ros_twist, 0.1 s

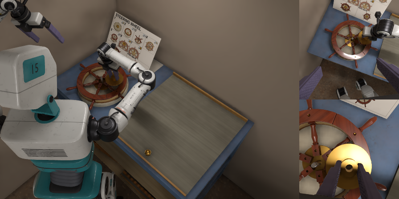R 547 -196 135, 15 -8 -99, -48 -88 0, 37. L 417 51 529, 27 -25 -93, -23 -96 19, 128. Base. Camera -511 -426 1311, 60 1 -80, 2 -100 0

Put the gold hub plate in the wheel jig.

right_twist: {linear: {x: 0.077, y: 0.214, z: 0.000}, angular: {x: -0.05, y: 0.00, z: 0.21}}
right_gripper: {position: 0.000}
left_twist: {linear: {x: 0.000, y: 0.000, z: 0.000}, angular: {x: 0.00, y: 0.00, z: 0.00}}
left_gripper: {position: 0.128}
cmd_vel: {linear: {x: 0.000, y: 0.000}, angular: {z: 0.00}}
